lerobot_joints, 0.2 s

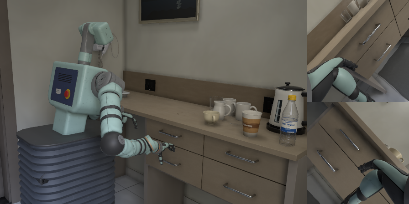R joints -24 42 -8 125 -14 -22 60, 366 -320 682, 47 4 -88, 88 9 47, 81, tips 13 -10 103, 18 89 104, 3 90 105. L joints 34 17 -55 130 40 -129 104, 368 0 758, 3 -6 -100, -99 15 -4, 81, tips 13 10 103, 18 -89 104, 3 -90 105. Torso joints 163. Base. Camera -674 -1306 1259, 67 71 -20, 73 -69 2
{"right_j1.pos": -23.8, "right_j2.pos": 42.1, "right_j3.pos": -8.2, "right_j4.pos": 124.6, "right_j5.pos": -13.6, "right_j6.pos": -22.4, "right_j7.pos": 60.2, "right_grip.pos": 100, "right_thumb_x.pos": 12.6, "right_thumb_y.pos": -10.5, "right_thumb_z.pos": 103.2, "right_index_x.pos": 17.9, "right_index_y.pos": 89.3, "right_index_z.pos": 104.2, "right_middle_x.pos": 3.2, "right_middle_y.pos": 89.7, "right_middle_z.pos": 104.9, "left_j1.pos": 33.9, "left_j2.pos": 16.7, "left_j3.pos": -54.9, "left_j4.pos": 129.8, "left_j5.pos": 40.4, "left_j6.pos": -129.3, "left_j7.pos": 104.4, "left_grip.pos": 100, "left_thumb_x.pos": 12.8, "left_thumb_y.pos": 10.4, "left_thumb_z.pos": 103.1, "left_index_x.pos": 17.6, "left_index_y.pos": -89.5, "left_index_z.pos": 104.1, "left_middle_x.pos": 3.5, "left_middle_y.pos": -89.8, "left_middle_z.pos": 105.4, "t1.pos": 162.9, "forward.pos": 0.0, "left.pos": 0.0, "turn_left.pos": 0.0}

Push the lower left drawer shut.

{"done": true}
